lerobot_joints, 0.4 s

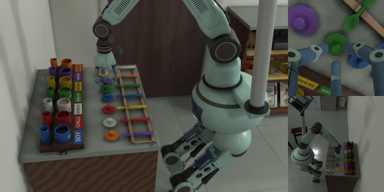R joints 12 22 110 3 39 -111, 427 -97 47, 0 0 -100, -11 99 0, 29, tips 0 -23 147, 19 11 146, -19 11 146. Torso joints 224. Base. Camera 508 1052 776, -18 -80 -57, -98 19 4
{"j1.pos": 12.2, "j2.pos": 21.9, "j3.pos": 110.0, "j4.pos": 3.3, "j5.pos": 38.5, "j6.pos": -110.6, "grip.pos": 21, "thumb_x.pos": 0.0, "thumb_y.pos": -22.8, "thumb_z.pos": 146.7, "index_x.pos": 19.5, "index_y.pos": 11.4, "index_z.pos": 146.4, "middle_x.pos": -19.4, "middle_y.pos": 11.3, "middle_z.pos": 146.3, "t1.pos": 223.7, "forward.pos": 0.0, "left.pos": 0.0, "turn_left.pos": 0.0}

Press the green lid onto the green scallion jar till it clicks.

{"j1.pos": 12.1, "j2.pos": 23.7, "j3.pos": 110.8, "j4.pos": 3.5, "j5.pos": 35.6, "j6.pos": -110.3, "grip.pos": 20, "thumb_x.pos": 0.0, "thumb_y.pos": -20.4, "thumb_z.pos": 146.8, "index_x.pos": 17.6, "index_y.pos": 10.6, "index_z.pos": 146.5, "middle_x.pos": -17.6, "middle_y.pos": 10.4, "middle_z.pos": 146.4, "t1.pos": 223.7, "forward.pos": 0.1, "left.pos": -0.1, "turn_left.pos": 0.0}
